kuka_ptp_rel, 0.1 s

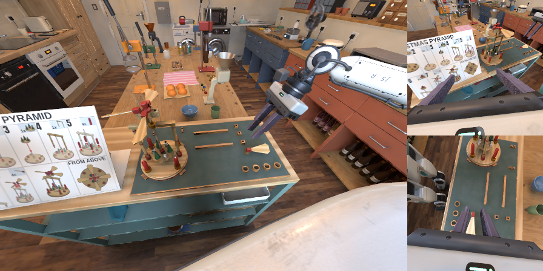R joints 88 83 -83 109 -69 79 -51, 411 -324 145, 10 41 -91, 97 -23 0, 32. L joints -21 43 75 138 -70 97 -8, 306 345 261, 65 -51 -56, -54 -83 12, 128. Torso joints 387. Base. Head -21 47. Camera 145 -28 497, 64 -24 -73, -35 -94 0

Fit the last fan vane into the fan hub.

R: PTP_REL {A1 -1.32, A2 1.11, A3 -0.68, A4 -0.68, A5 -0.06, A6 -1.15, A7 -2.41}
L: PTP_REL {A1 0.00, A2 -0.01, A3 -0.02, A4 -0.05, A5 -0.02, A6 0.00, A7 -0.05}
